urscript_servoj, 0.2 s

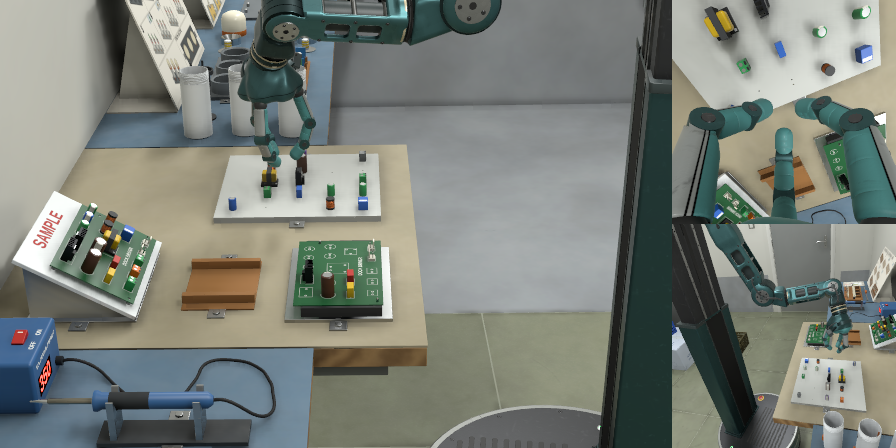R joints -18 15 81 -33 -82 -120, 476 66 96, -11 -1 -99, -72 69 7, 26, tips 0 -21 153, 18 11 153, -19 11 153. Torso joints 833. Base. Camera 115 1656 749, 15 -89 -43, -99 -16 -2
servoj([-0.3058, 0.2664, 1.4123, -0.5800, -1.4298, -2.0919])
rq_move(210)
set_thumb([0.000, -0.021, 0.153])
set_index([0.018, 0.011, 0.153])
set_middle([-0.019, 0.011, 0.153])
set_torso([0.833])
set_base([0.000, 0.000, 0.0000])

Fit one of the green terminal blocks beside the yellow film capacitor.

servoj([-0.2324, 0.2797, 1.3658, -0.6234, -1.3540, -1.9925])
rq_move(211)
set_middle([-0.018, 0.011, 0.153])
set_base([0.000, 0.000, 0.0003])
